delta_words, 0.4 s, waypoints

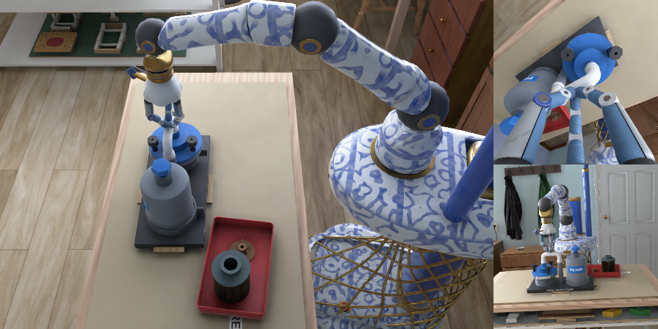R -195 840 802, -2 100 0, 88 1 48, 0, tips 0 -8 147, 6 3 146, -7 4 146. Base. Camera 1874, 0 78 62, 100 0 0

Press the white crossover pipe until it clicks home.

R left 1 down 17 near 2 tipright 1 open 50t500533474i462479461m539478460 B500500500
